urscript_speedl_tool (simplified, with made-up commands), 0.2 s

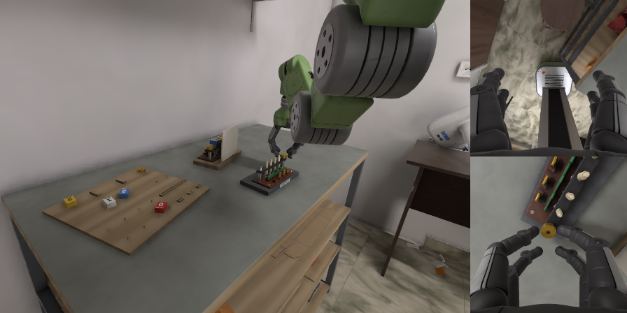R 177 284 772, 1 100 6, -99 0 14, 25, tips 18 -21 147, 18 20 147, -18 18 146, -18 -18 146. L -255 166 66, 0 100 0, 16 0 99, 126, tips 18 74 147, 18 -74 147, -18 -74 147, -18 74 147. Base. Camera 357, 2 37 93, 100 -6 0

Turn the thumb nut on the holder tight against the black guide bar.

right: speedl(in_tool([0.008, 0.032, 0.001, -0.13, 0.02, -1.96]), a=5)
right: rq_move(204)
right: set_thumb([0.000, 0.000, 0.000])
right: set_index([0.000, 0.000, 0.000])
right: set_middle([0.000, 0.000, 0.000])
right: set_ring([0.000, 0.000, 0.000])
left: speedl(in_tool([0.000, 0.000, 0.000, 0.00, 0.00, 0.00]), a=5)
left: rq_move(0)
left: set_thumb([0.000, 0.000, 0.000])
left: set_index([0.000, 0.000, 0.000])
left: set_middle([0.000, 0.000, 0.000])
left: set_ring([0.000, 0.000, 0.000])
set_base([0.000, 0.000, 0.00])
